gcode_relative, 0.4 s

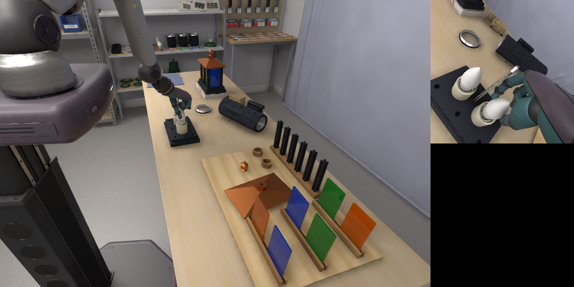R 296 409 122, 1 3 -100, 81 58 3, 5, tips -2 33 124, 31 62 125, 7 45 70, -10 42 61, -22 41 56. Base. Camera 367 -487 578, 7 82 -56, 100 -8 1

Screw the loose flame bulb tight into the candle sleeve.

G91 G1 X0.0 Y0.0 Z0.0 A0.0 B0.0 C0.0 S0.0
M100 (thumb) 5.7 -2.4 -1.6
M100 (index) -5.6 3.2 -0.3
